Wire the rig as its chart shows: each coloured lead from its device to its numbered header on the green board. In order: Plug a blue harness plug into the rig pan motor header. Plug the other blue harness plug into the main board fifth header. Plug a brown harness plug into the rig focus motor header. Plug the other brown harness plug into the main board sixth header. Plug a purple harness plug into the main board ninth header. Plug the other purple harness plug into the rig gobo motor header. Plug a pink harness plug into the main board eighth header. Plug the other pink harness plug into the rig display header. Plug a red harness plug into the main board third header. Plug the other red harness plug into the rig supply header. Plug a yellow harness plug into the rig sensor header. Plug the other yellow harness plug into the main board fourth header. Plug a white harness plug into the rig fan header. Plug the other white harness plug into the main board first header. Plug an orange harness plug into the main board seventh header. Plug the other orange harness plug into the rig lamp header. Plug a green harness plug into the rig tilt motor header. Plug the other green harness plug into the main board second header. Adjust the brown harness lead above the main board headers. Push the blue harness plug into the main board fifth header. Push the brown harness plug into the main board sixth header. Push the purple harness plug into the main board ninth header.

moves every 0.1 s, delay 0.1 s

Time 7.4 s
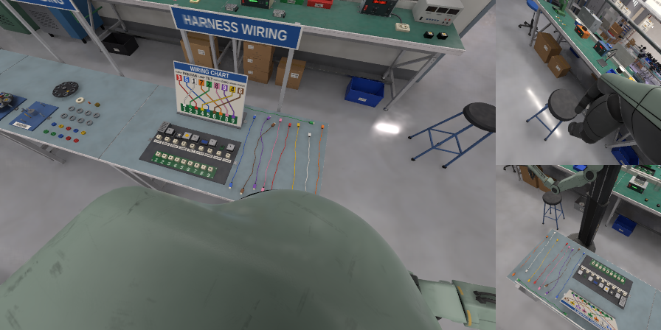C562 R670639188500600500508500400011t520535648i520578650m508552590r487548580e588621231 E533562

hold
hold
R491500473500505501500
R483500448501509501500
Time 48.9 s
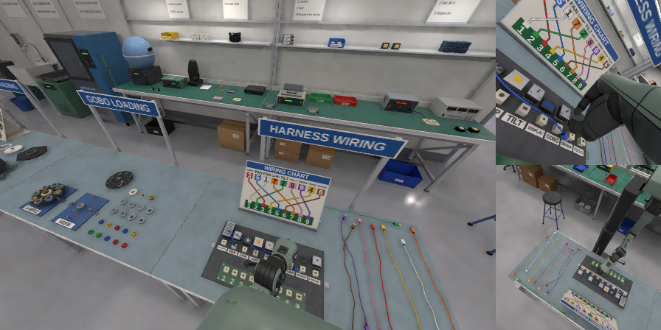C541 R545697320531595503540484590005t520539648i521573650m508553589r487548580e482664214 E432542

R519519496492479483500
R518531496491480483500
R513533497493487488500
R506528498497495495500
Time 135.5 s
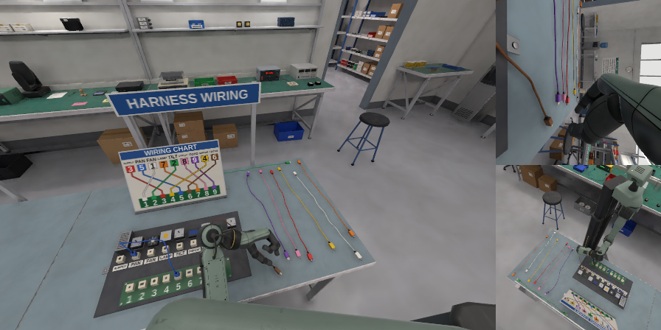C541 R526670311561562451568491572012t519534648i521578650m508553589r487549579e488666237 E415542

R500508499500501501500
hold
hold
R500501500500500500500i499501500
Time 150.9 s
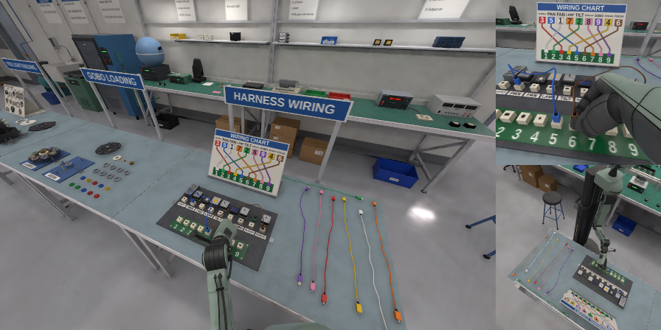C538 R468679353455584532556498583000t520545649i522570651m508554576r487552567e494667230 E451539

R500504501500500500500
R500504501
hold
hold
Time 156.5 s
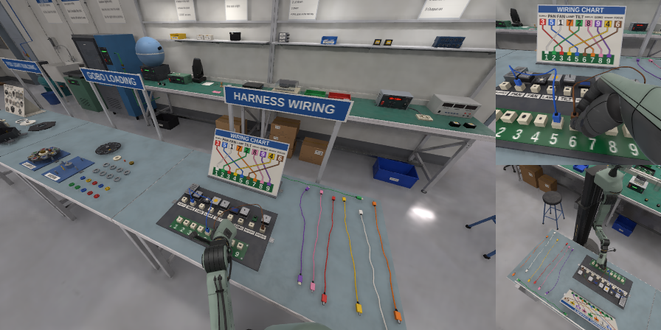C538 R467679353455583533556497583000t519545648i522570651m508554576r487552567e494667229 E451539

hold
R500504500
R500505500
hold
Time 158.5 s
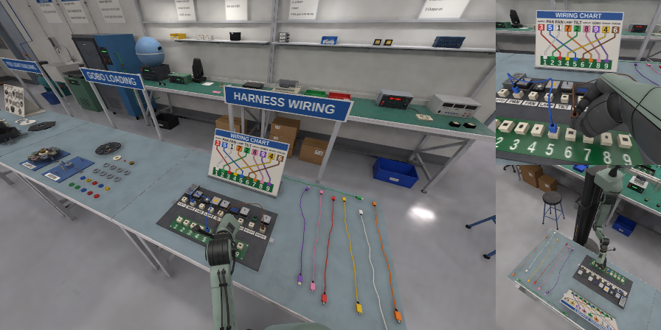C538 R471673355455583533556497583000t520545649i522570650m508554576r487552567e493667233 E451539

hold
R496504497
R493508494500499500500
R493509494500498500500
R495509495
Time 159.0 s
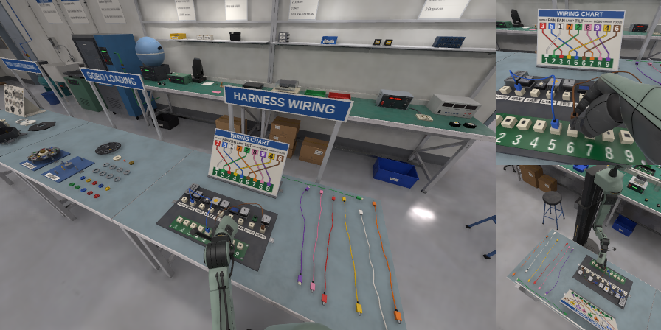C538 R469675353455583533556497583000t520545649i522570650m508554576r487552567e494667231 E451539

R497507497500499500500
R499504500
R500502500
R500501500
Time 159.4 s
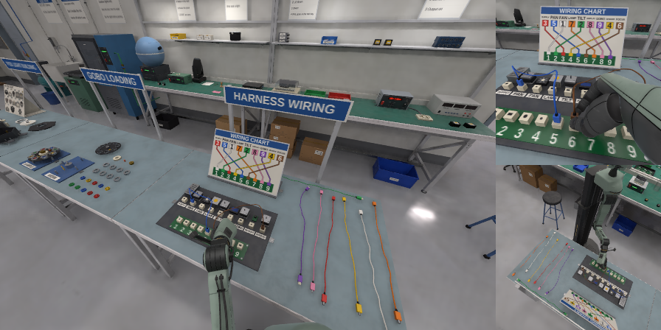C538 R468677352455583532554497584000t520545649i522570650m508554576r487552567e494667229 E451539

hold
hold
R500500500500500499500
R500501501
R500502501
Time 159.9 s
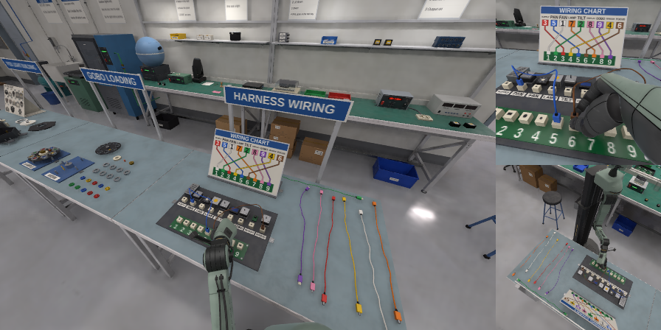C538 R468678352455583532554497584000t520545649i522570650m508554576r487552567e494667229 E451539

R500503501
R500503501
hold
R500502500
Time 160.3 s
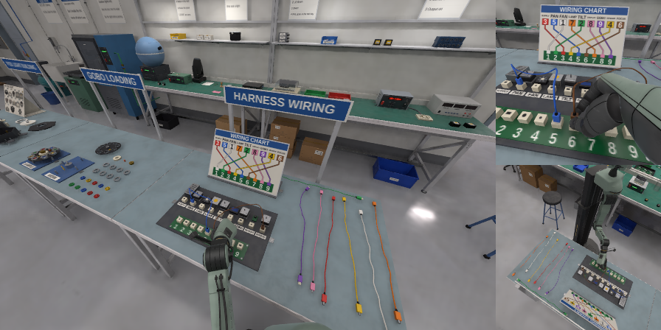C538 R468679353455584532554497584000t520545649i522570650m508554576r487552567e494667229 E451539

R500503500
R500503500
R500504500
hold
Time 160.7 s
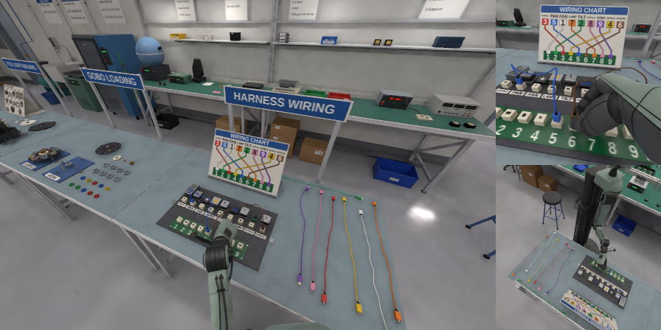C538 R468679353455583532554497584000t520545649i522570650m508554576r487552567e494667229 E451539

hold
hold
R499506500t502526490i504474489
R499508500t502527489i504473488
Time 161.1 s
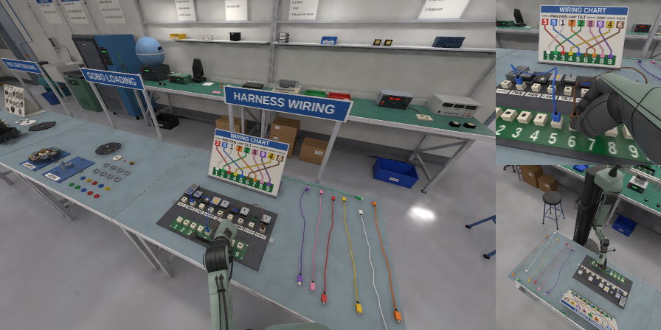C538 R468679353455583532554497584000t520545649i522569650m508554576r487552567e494667229 E451539

R498509500
R498511501
R498514501
R498517501
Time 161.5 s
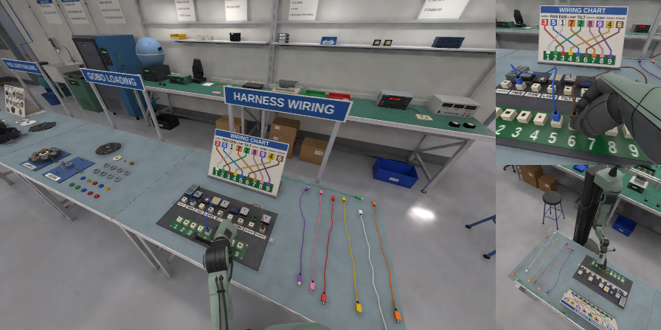C538 R467680353455583533555496584000t521545648i525569650m508554576r487552567e494667229 E451539

R498517502
hold
R498506501
R498504501
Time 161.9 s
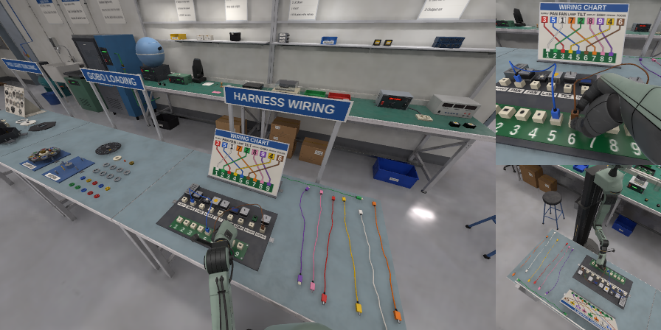C538 R468682353455583533555497584000t518546648i525569650m508554576r487552567e494667228 E452539

R499501501
R499499501
hold
R499499500
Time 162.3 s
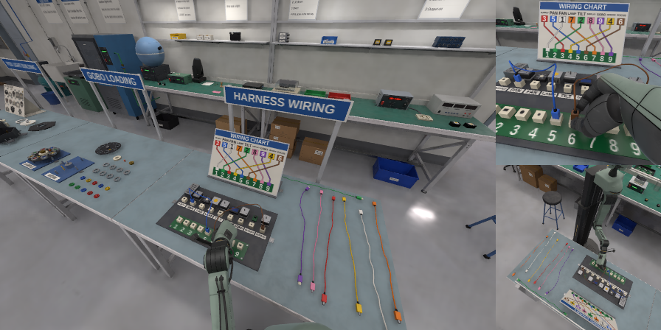C538 R468682353455584532555497584000t518545648i525569650m508554576r487552567e494667228 E451539

hold
hold
Rt502514496i500486495
Rt501500500i500499500
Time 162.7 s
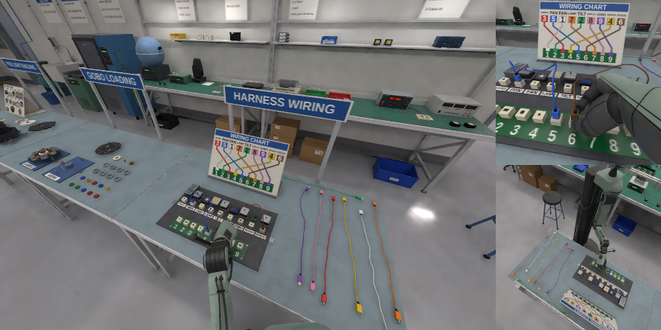C538 R467682353456584532555497584000t517546648i525569650m508554576r487552567e494667228 E451539

Rt500499500i500501500
hold
Rt500500499i500500499
Rt501500500i500500499
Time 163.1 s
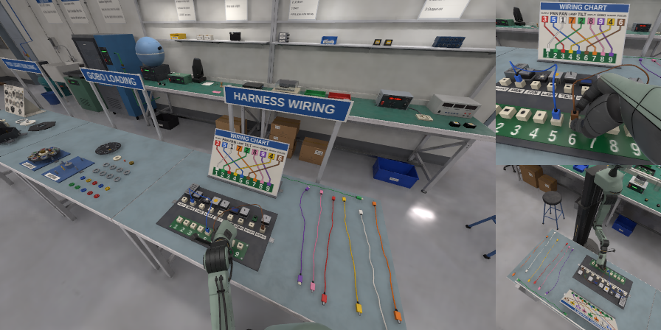C538 R467682353455584532554497584001t517543649i524571651m508554576r487552567e494667228 E451539

R500500500t501497500i501503500
hold
Ri500502500
Rt501498500i498500500m500499506r500498505
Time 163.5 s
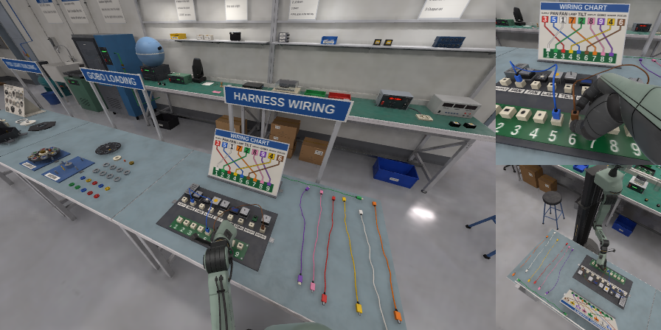C538 R467682353455584532554497584005t518541649i525574651m508554576r487552567e494667228 E451539

Ri497499500m500499507r500499506
Rt501499500i497499500m500500507r500499506
Rm500500507r500499506
Rm500499506r500498505
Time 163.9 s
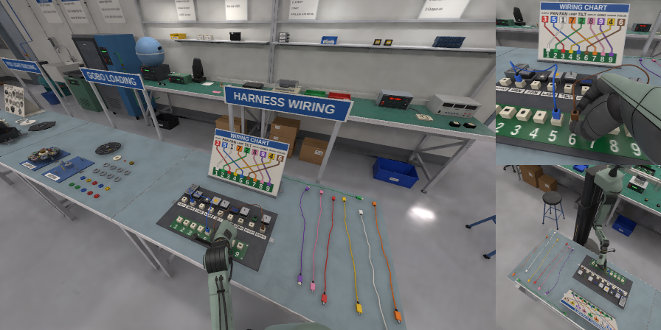C538 R467682353455584532554497584005t519539649i522573650m508553584r487550574e494667228 E451539

Rr500498504
Rm500500502r500499503
hold
Rm500500501
hold
R500499500
R501497500
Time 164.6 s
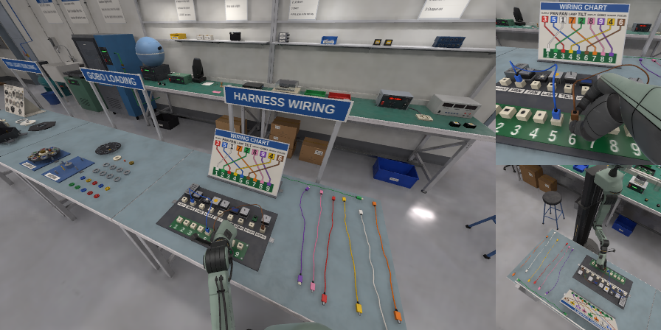C538 R467682353455584532554497584005t519539649i521573650m508552589r487548580e494667228 E451539

R501495500
R501495500
R501496500
hold
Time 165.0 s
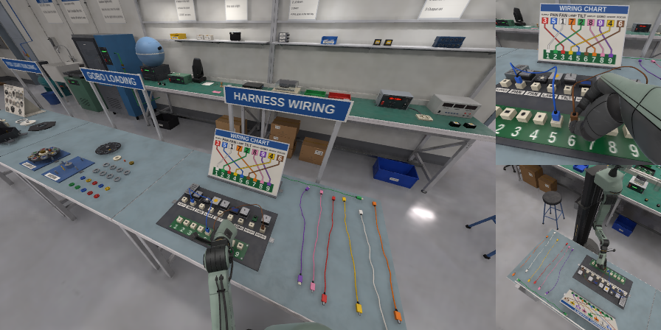C538 R468680353455584532554497584005t519539649i521573650m508552590r487548580e494667228 E451539

hold
hold
Rt501503500i500496500
Rt500505500i500494500
Rt500504500i500494500
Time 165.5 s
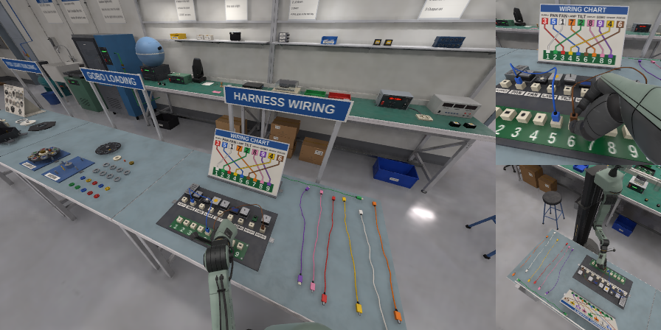C538 R468679353455584532554497584002t519541649i521571651m508552590r487548580e494667228 E451539

Rt501500500i500498499
Rt501505498i501493497m500500499r500500499
Rt501511496i502488495m500500496r500500496
Rt502516495i503485495
